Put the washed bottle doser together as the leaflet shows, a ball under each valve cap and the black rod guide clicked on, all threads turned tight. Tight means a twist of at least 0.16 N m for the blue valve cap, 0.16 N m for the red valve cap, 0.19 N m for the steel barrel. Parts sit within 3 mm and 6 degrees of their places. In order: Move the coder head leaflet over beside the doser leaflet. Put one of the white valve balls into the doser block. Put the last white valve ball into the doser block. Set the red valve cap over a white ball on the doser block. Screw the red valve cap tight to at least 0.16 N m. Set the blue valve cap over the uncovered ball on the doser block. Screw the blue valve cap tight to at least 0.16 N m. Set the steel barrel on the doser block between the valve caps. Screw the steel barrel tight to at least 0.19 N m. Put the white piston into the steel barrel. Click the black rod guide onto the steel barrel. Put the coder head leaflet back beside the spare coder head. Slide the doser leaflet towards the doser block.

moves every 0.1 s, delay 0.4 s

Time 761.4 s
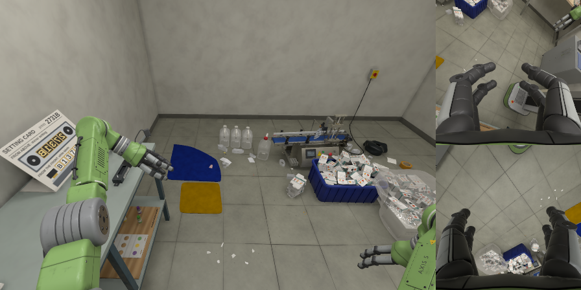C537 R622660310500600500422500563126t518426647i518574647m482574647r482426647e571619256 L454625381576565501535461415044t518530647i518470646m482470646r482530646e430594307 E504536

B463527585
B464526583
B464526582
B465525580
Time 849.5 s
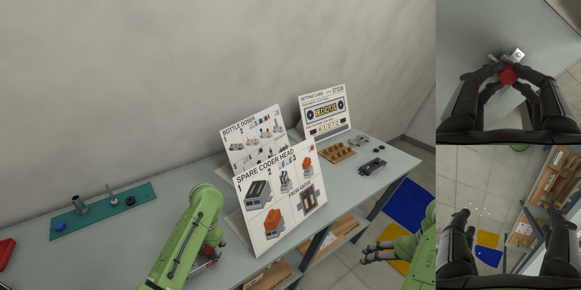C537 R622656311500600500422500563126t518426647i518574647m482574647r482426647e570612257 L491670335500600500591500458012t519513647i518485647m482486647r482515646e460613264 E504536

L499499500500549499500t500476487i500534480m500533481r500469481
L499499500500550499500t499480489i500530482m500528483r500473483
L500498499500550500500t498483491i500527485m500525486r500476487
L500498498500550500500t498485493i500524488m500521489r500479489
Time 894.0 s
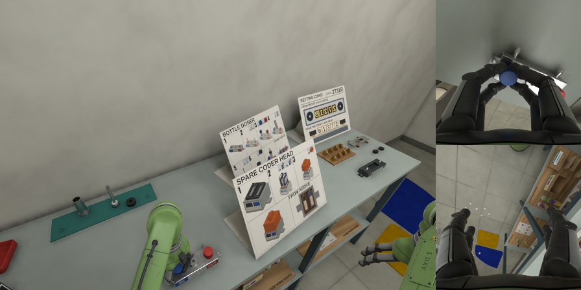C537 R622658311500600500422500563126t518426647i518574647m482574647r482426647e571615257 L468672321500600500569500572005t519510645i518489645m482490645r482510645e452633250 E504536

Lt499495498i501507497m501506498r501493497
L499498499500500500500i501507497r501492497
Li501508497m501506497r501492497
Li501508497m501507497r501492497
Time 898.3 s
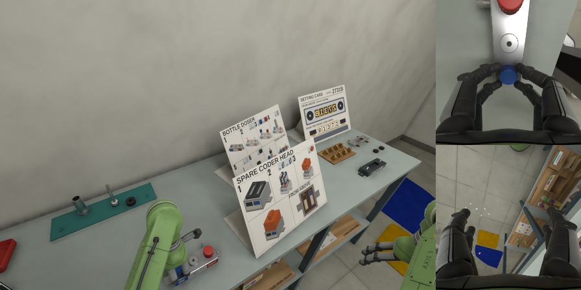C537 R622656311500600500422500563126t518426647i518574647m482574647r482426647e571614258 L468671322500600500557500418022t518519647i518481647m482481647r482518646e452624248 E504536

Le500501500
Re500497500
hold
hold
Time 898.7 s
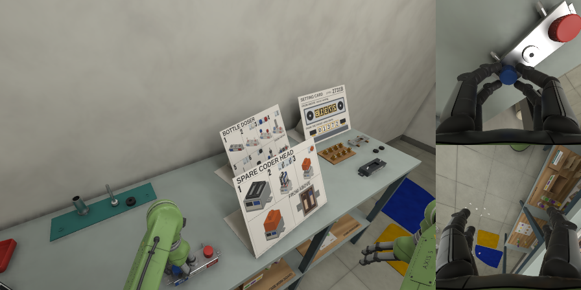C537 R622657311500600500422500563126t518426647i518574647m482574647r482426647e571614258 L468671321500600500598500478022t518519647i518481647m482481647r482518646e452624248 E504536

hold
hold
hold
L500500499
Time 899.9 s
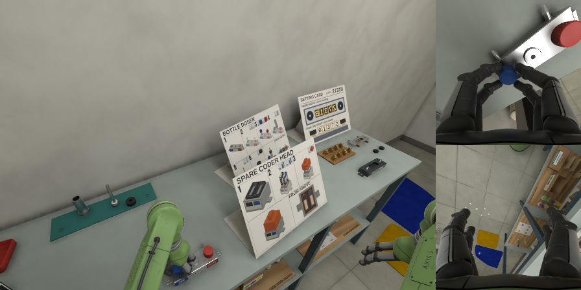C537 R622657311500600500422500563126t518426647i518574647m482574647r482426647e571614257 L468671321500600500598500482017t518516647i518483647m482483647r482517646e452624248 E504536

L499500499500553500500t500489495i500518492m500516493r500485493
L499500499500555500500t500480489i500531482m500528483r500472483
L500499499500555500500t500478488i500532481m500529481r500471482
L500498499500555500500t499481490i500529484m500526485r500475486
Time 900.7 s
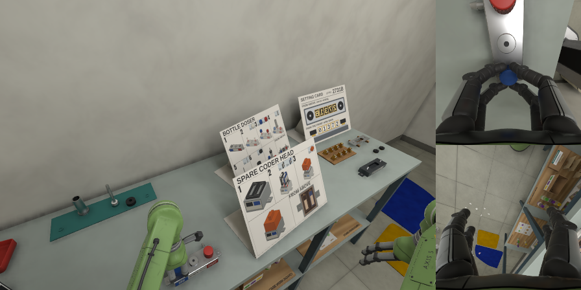C537 R622657311500600500422500563126t518426647i518574647m482574647r482426647e571614257 L468671321500600500521500402003t520508645i518489646m482493644r482508644e452629248 E504536

L500498498500555500500t498486493i500525487m500521489r500480490e500498501
L500498498500554500500i500524488m500520489r500481490e500498501
L500498498500555500500t498487494m500519490e500499501
L500498498500555500500i500523489m500518490r500482491e500499501
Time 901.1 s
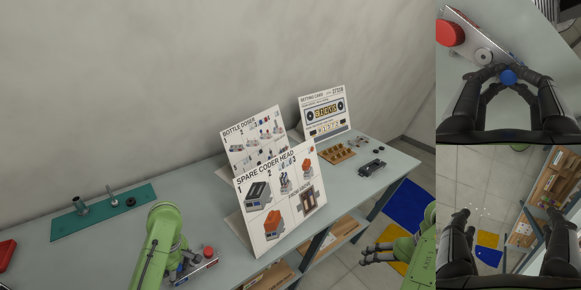C537 R622657311500600500422500563126t518426647i518574647m482574647r482426647e571614257 L468672321500600500450500413003t520508645i518489646m482493645r482508644e452631248 E504536

L499498498500555500500t498487494i500522490m500517491r500483492e500500501
L499498498500555500500t498488494i500521490r500484492e500499500
L499498498500555501500m500516492r500485492e500499500
L499498498501554501500t498489495i500520491m500515493r500486493e501498500
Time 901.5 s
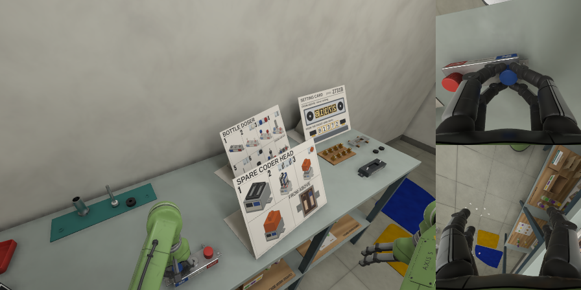C537 R622657311500600500422500563126t518426647i518574647m482574647r482426647e570614257 L468672321500600500403500478004t520509645i518489646m482493645r482508644e452631248 E504536

L499498498501548500500i500519491m500514493
L498498499500541500500t498490495
L498498499500535500500i500518492r500486494
L498498499500530500500m500513494
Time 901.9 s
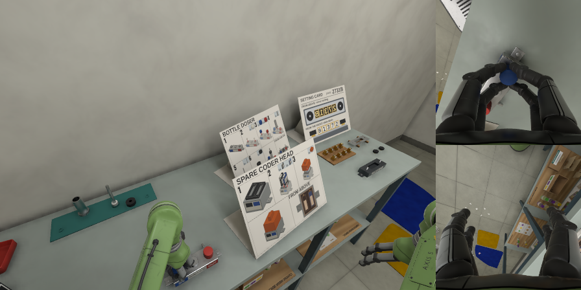C537 R622657311500600500422500563126t518426647i518574647m482574647r482426647e570614257 L468672321500600500418500557004t520509645i518489646m482493645r482508645e452631249 E504536

L498498499500525500500t498491496m500511494r500487494
L498498499501521500500t498493497i500517493m500509495
L498498500501520500500t497494498i500516494m500507496r500489496
L498497500500520500500t497497498i500514494m500505497r500490496
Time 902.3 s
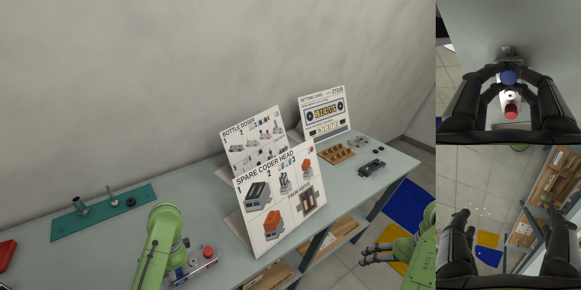C537 R622658311500600500422500563126t518426647i518574647m482574647r482426647e570614257 L468673321500600500468500595002t521507645i518489646m482495644r482509645e452633249 E504536

L498497500500515500500t497499499i500512495m500502498r500494497
L498497500501509500500t496501501i500510497m500498500r500496499
L498497500501507500500t497503501i500508497m500496501r500498499
L498497500500507500500t496504502i500507498m500495502r500499500
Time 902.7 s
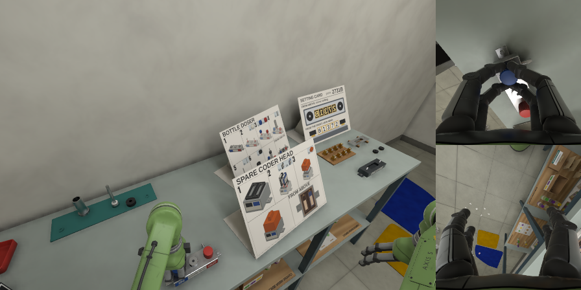C537 R622658311500600500422500563126t518426647i518574647m482574647r482426647e570614257 L468673321500600500495500600000t522504644i518488647m482498644r482508645e452634250 E504536

L498498500500508500500t496505502i500507498m500493502r500499500
L498498500500508500500i500506498r500499500
L498498500500507500500t496506502i500505498m500492503r500499500
L498498500500507500500t496507503m500491503r500500499
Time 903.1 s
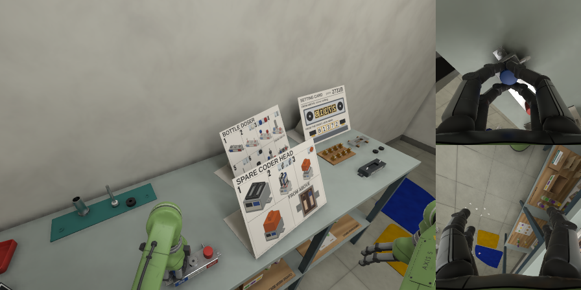C537 R622658311500600500422500563126t518426647i518574647m482574647r482426647e570614257 L468673321500600500509500600000t522503644i518487647m482499643r482509645e452635250 E504536

L498498500501508500500r500499499
L499500499500499500500r500499499
Lt496508503m500490504
hold
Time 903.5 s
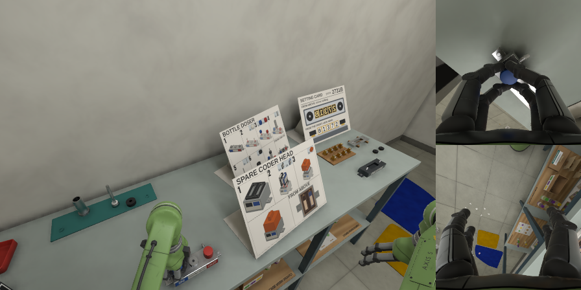C537 R622658311500600500422500563126t518426647i518574647m482574647r482426647e570614257 L468672321500600500520500598000t523502643i518486647m482500642r482512647e452635250 E504536

Lr500498500
hold
Li500505499
Lt497511504i500501499m500487504r500501500
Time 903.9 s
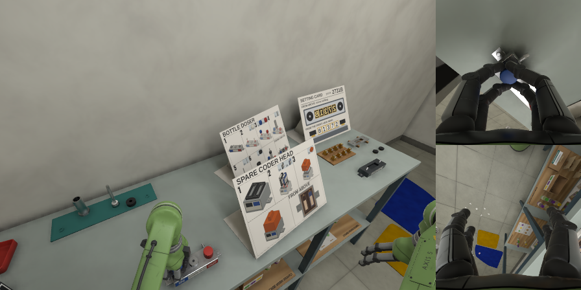C537 R622658311500600500422500563126t518426647i518574647m482574647r482426647e570614257 L468672321500600500518500598000t522502643i518486648m482500642r482513647e452635250 E504536

Lt498519504i500493499m500479504r500509500
Lt498526504i500486499m500472504r500515500
Lt498529505i500485500m500469505r500515500
L499500500t497533506i500490500m500464507
Lt498512501m500484502
Lt499501500m500497500
Lt500496500m500503500
hold
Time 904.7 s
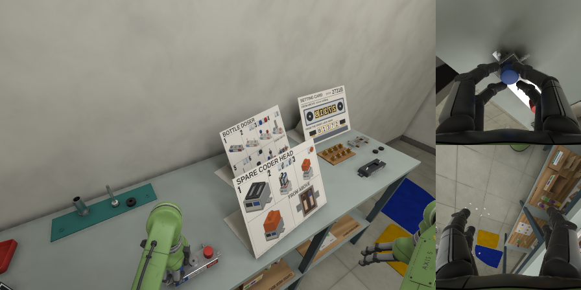C537 R622658311500600500422500563126t518426647i518574647m482574647r482426647e570614258 L468672321500600500518500598031t520522646i518475647m482482645r482526647e452635250 E504536

Lt500498500e500497500
hold
L499499499
L498488500
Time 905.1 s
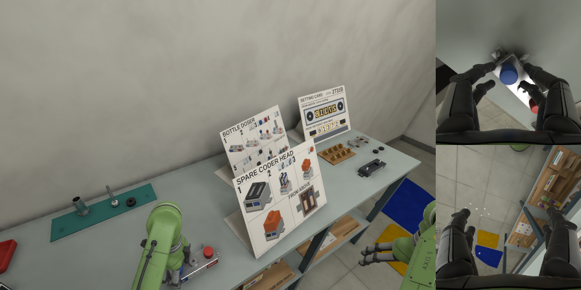C537 R622658311500600500422500563126t518426647i518574647m482574647r482426647e570614257 L468672321500600499519501598046t519532647i518470647m482468647r482530647e452635250 E504536

L497474501500498499500
L484471508500492498500
L467474518500485496500
L457479524500481494500
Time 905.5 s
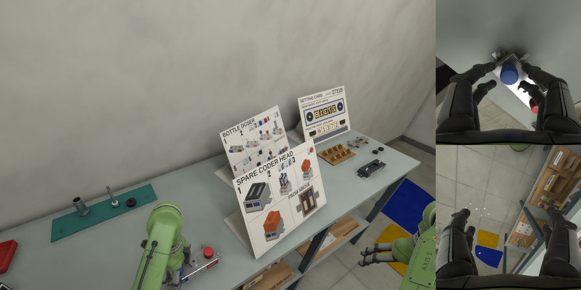C537 R622658311500600500422500563126t518426647i518574647m482574647r482426647e570615257 L468673321500600499519501598044t519530647i518470647m482470647r482530647e452633250 E504536

L453483527500480494500
L452487527501480495500
L452489527501481496500
L452490526502481496500
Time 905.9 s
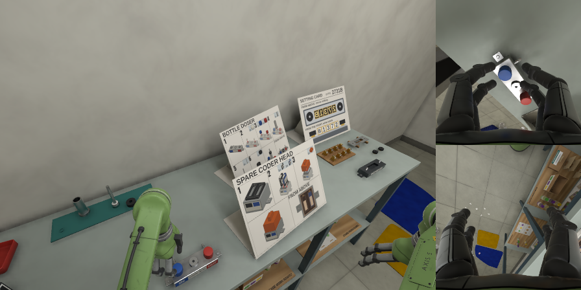C537 R622658311500600500422500563126t518426647i518574647m482574647r482426647e570615258 L461662326504600500507500600044t519530647i518470647m482470647r482530647e452626254 E504536

L452491526503480496500
L452492527503480496500
L452493527503480496500
L452494527504480496500
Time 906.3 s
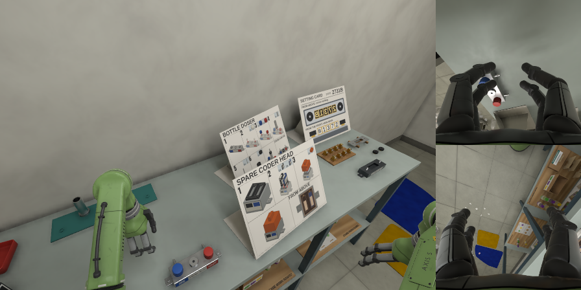C537 R622658311500600500422500563126t518426647i518574647m482574647r482426647e571615257 L439656339513599502474501597044t519530647i518470647m482470647r482530647e444619268 E504536

L452494527504480497500
Re500501501 L453495527504481497500e475489520
L453495527505480497500
L453496527506480498500
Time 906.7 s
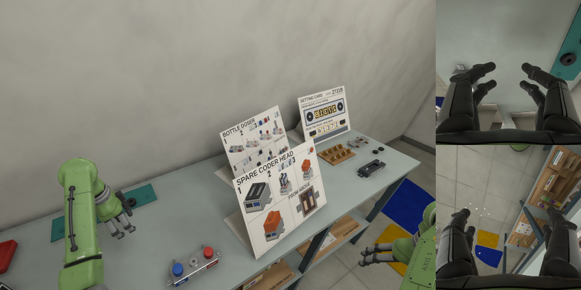C537 R622658311500600500422500563126t518426647i518574647m482574647r482426647e571615257 L418652351519598510446502584044t519530647i518470647m482470647r482530647e434616279 E504536

L453497527506480499500
L453498527506480499500
L453498528506480499500
L454500528506480499500
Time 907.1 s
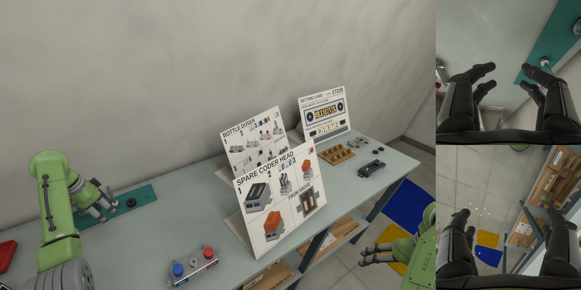C537 R622658311500600500422500563126t518426647i518574647m482574647r482426647e571615257 L400651362521596519427502568044t519530647i518470647m482470647r482530647e425612286 E504536

L456503527506480499500
L464507521505483500500
L475511515505488501500
L488509508503493502500
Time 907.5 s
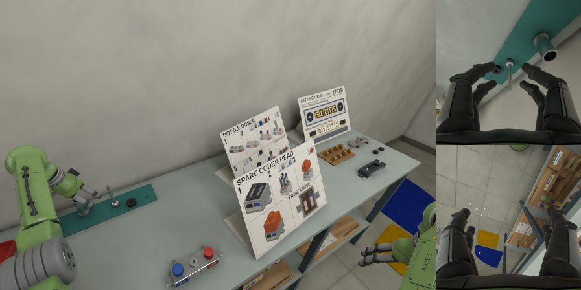C537 R622658311500600500422500563126t518426647i518574647m482574647r482426647e571615257 L379650374517594531410502544044t519530647i518470647m482470647r482530647e413606294 E504536

hold
L502500500
hold
L501499500
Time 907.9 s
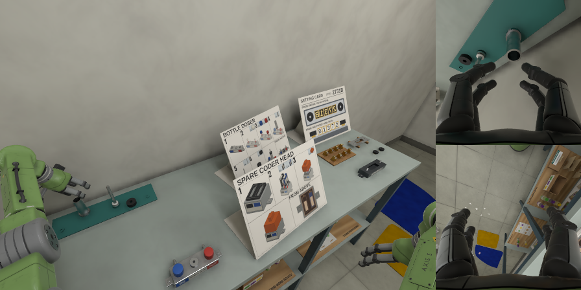C537 R622658311500600500422500563126t518426647i518574647m482574647r482426647e571615257 L363653384511591540402502522044t519530647i518470647m482470647r482530647e405601298 E504536

hold
L501503499t500498499i500502499m500502499r500498499
L501511498t500493499i500509498m500509498r500491498
L500518497t500499500i500502500m500502500r500498500
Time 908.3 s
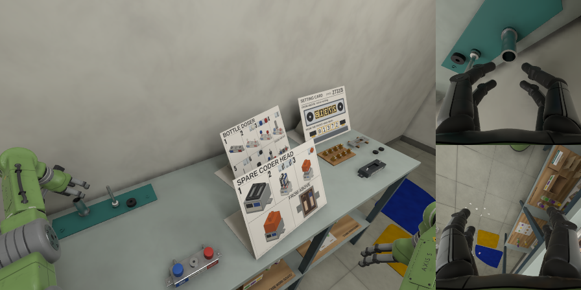C537 R622658311500600500422500563126t518426647i518574647m482574647r482426647e571615257 L362654385508591541402500519044t519530647i518470647m482470647r482530647e405601299 E504536

L500519497t500494499i500509498m500510498r500491498
L501517498t500502501i500497501m500498501r500502501
L501512499
L501507499m500495501
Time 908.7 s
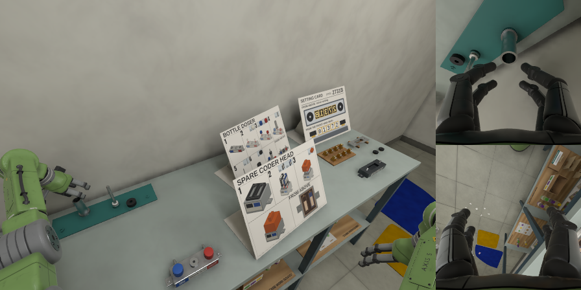C537 R622658311500600500422500563126t518426647i518574647m482574647r482426647e571615257 L362658385508591541402500519035t519526646i518475646m482474646r482526646e405603299 E504536

Lt500501500
hold
hold
hold
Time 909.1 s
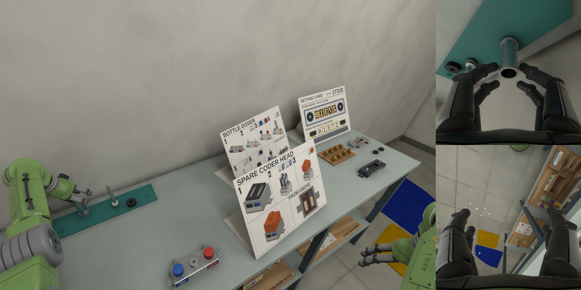C537 R622658311500600500422500563126t518426647i518574647m482574647r482426647e571615257 L362664384508591541402500519036t519526647i518474646m482475646r482525646e405605298 E504536

hold
L501499498
L502499498
hold
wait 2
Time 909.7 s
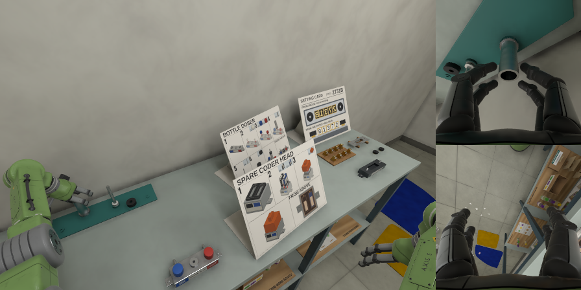C537 R622658311500600500422500563126t518426647i518574647m482574647r482426647e571615257 L362665384508591541402500519039t519527647i518473647m482473647r482527647e405605298 E504536

L500498498
L499498497
hold
hold
hold
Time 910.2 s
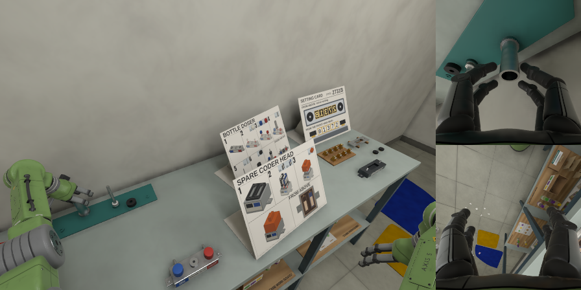C537 R622658311500600500422500563126t518426647i518574647m482574647r482426647e571615257 L362665384508591541402500519039t519527647i518473647m482473647r482527647e406606298 E504536

Lt500494500i500505500m500505500r500494500
Lt500489500i500511500m500511500r500489500
Lt500496499i500505499m500505499r500495499
Lt500491496i500514495m500514495r500486495
Lt500482492i500525489m500523490r500478490
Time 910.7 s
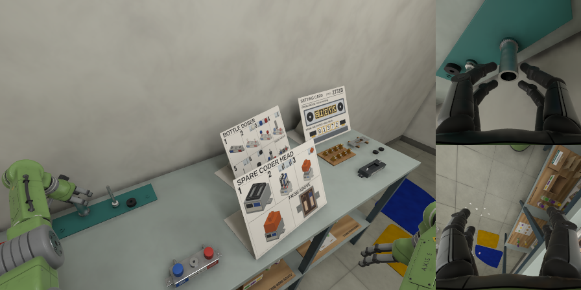C537 R622658311500600500422500563126t518426647i518574647m482574647r482426647e571615257 L362665384508591541402500519039t519527647i518473647m482473647r482527647e406606298 E504536

Lt500478490i500530486m500526487r500474487
Lt500479491m500517491r500483491
Lt500477491i500532486m500515493r500485493
hold
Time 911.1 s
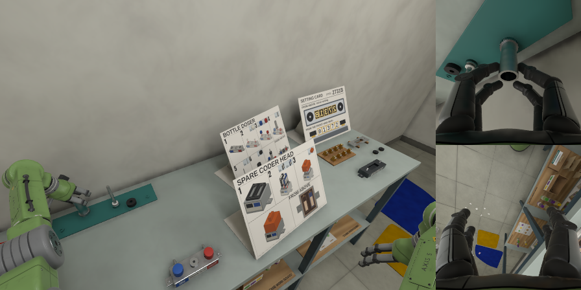C537 R622658311500600500422500563126t518426647i518574647m482574647r482426647e571615257 L362665384508591541402500519027t519521646i518479646m482486644r482513644e406606298 E504536

Li500532485
hold
L502489498
L504474497
L512462494
L526458488
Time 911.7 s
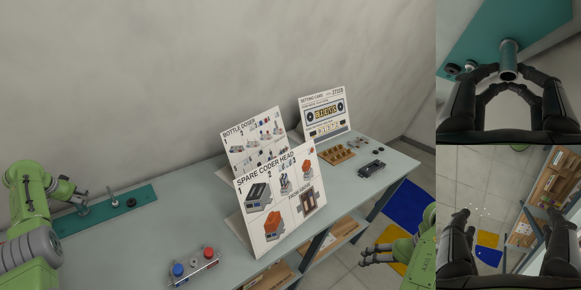C537 R622658311500600500422500563126t518426647i518574647m482574647r482426647e571615257 L362665384508591541402500519025t519520646i518479646m482495641r482505641e406606298 E504536

L537461483
L544468480
L548475479500500499500
L549480478
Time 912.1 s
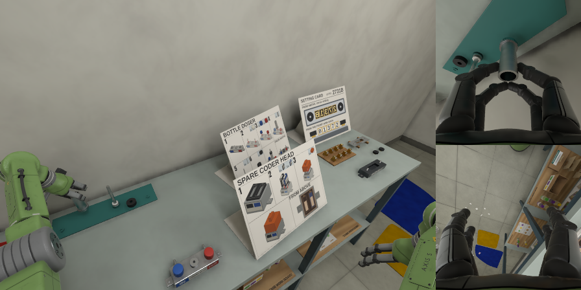C537 R623658310500600500422500563126t518426647i518574647m482574647r482426647e571615256 L366654382508591541402500519025t519520646i518479646m482495641r482505641e408605296 E504536

L550484477
L550487477
L551489477
L552491477
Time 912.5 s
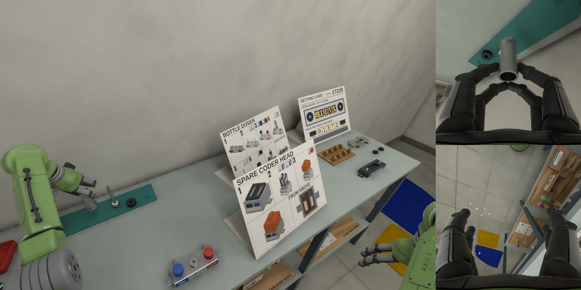C537 R622658311500600500422500563126t518426647i518574647m482574647r482426647e571615257 L387640373507590542402499518025t519520646i518479646m482495641r482505641e422612286 E504536

L552493477
L552494477e523509478
Re501501501 L552496477e521513481
L551498477
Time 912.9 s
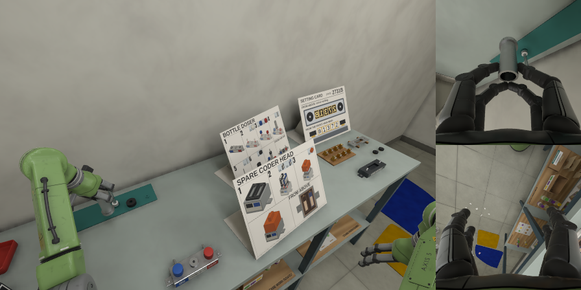C537 R622658311500600500422500563126t518426647i518574647m482574647r482426647e571615257 L409636363507590542402499518025t519520646i518479646m482495641r482505641e435615275 E504536

L551500476
L551501476
L552503476
L551505476
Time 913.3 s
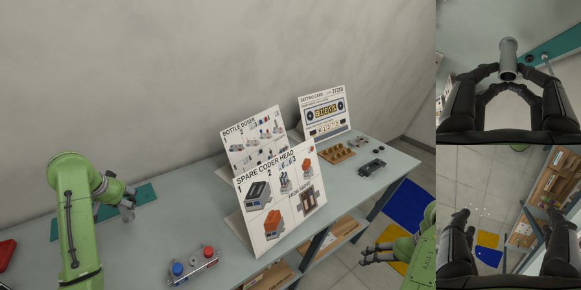C537 R622657311500600500422500563126t518426647i518574647m482574647r482426647e571614257 L431633353507590542402499518025t519520646i518479646m482495641r482505641e444618265 E504536

L550508477
L550511477
L549517477
L547522478
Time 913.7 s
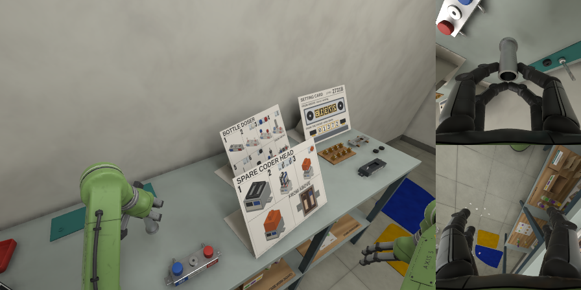C537 R622657311500600500422500563126t518426647i518574647m482574647r482426647e571614257 L450634345507590542402499518025t519520646i518479646m482495641r482505641e449620256 E504536

L537526482
L522528489
L509523494
L502510497
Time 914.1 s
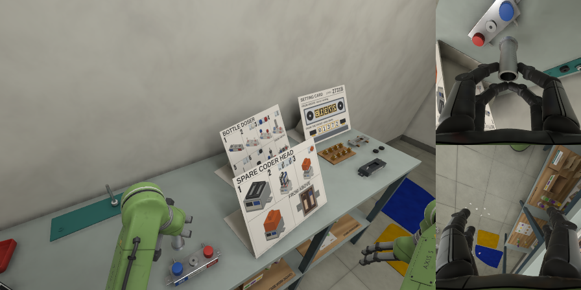C537 R622657311500600500422500563126t518426647i518574647m482574647r482426647e571614257 L472640335507591542402499518025t519520646i518479646m482495641r482505641e451623246 E504536

hold
hold
L499499499
hold
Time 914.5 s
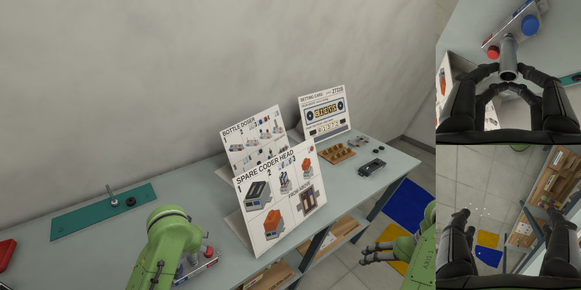C537 R622657311500600500422500563126t518426647i518574647m482574647r482426647e570614257 L480651331508591541402500518025t519520646i518479646m482495641r482505641e450627241 E504536

hold
L498500500
hold
hold
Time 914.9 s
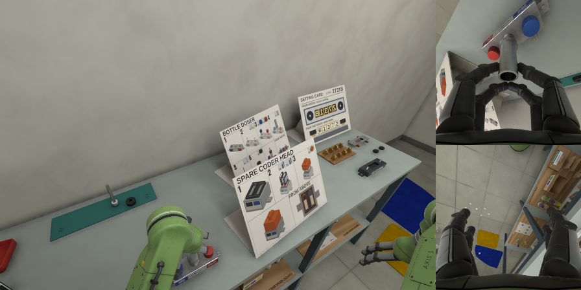C537 R622657311500600500422500563126t518426647i518574647m482574647r482426647e571614257 L480650331508591541402500519025t519520646i518479646m482495641r482505641e450628241 E504536

hold
L499500498
L499503498
L499504498
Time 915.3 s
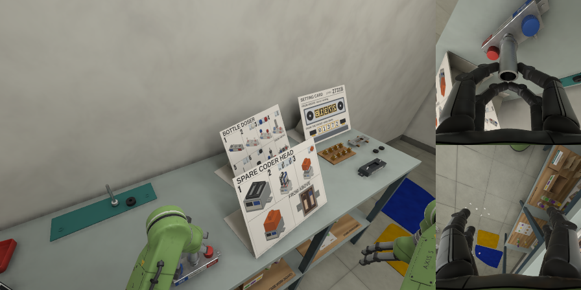C537 R622657311500600500422500563126t518426647i518574647m482574647r482426647e571614257 L480651332508591541402500519025t519520646i518479646m482495641r482505641e450628241 E504536

L499504499
L500505499
L500505499
L499505498
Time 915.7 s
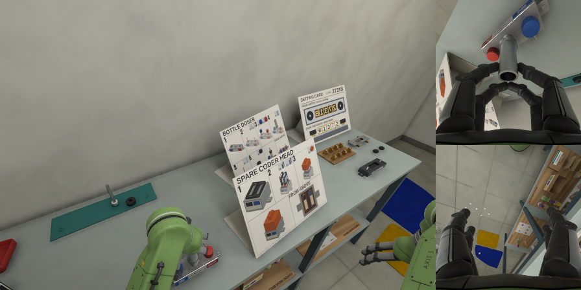C537 R622657311500600500422500563126t518426647i518574647m482574647r482426647e571614257 L480652331508591541402500519025t519520646i518479646m482495641r482505641e450628240 E504536

L499504498
L499504499
L499504499
hold
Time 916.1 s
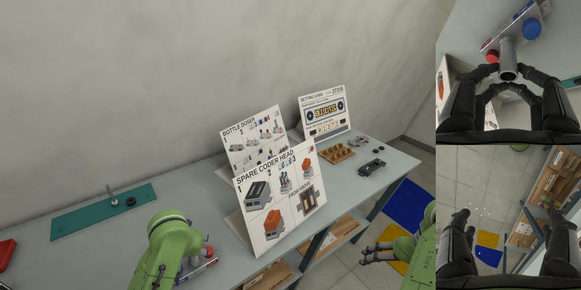C537 R622657311500600500422500563126t518426647i518574647m482574647r482426647e571614257 L480655331508591541402500519025t519520646i518479646m482495641r482505641e450629240 E504536

L499499499
L499499499
hold
hold
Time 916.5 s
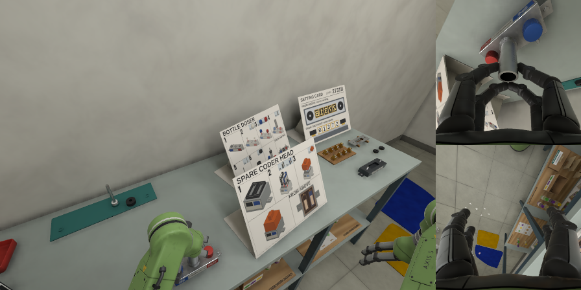C537 R622657311500600500422500563126t518426647i518574647m482574647r482426647e571614257 L480656332508590542402500519025t519520646i518479646m482495641r482505641e450630239 E504536

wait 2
Lt500486495i501521492m500509495r500490495
L499500498t500498499i500504499m500502499r500498499
Lt500501500i500499500m500499500r500501500
Lt500501500i500499500m500499500r500501500
Lt500501500i500499500m500499500r500502500
Lt500502500i500498500m500498500r500502500
Lt500506500i500495500m500489502r500511502
Lt500505500i500495500m500486504r500514504
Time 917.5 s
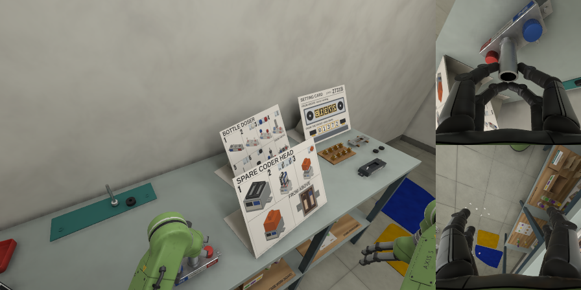C537 R622657311500600500422500563126t518426647i518574647m482574647r482426647e571614257 L480656331508591541402500519030t519522647i518476646m482492642r482507642e450630240 E504536

Lt500501500i500498500m500486504r500514504
Lt500499500i500501500r500509503
Lm500495501r500505501
Lm500497501r500503501
Lr500502500
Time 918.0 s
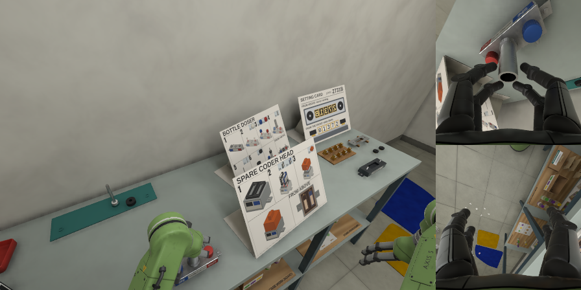C537 R622657311500600500422500563126t518426647i518574647m482574647r482426647e571614258 L480656331508591541402500519040t519528647i518472646m482481645r482518645e450630240 E504536

hold
L500501499498500500500m500499500
L499504498492500501500
L499507497488500502500
L499508497486500503500
L499508497486500503500e508492523
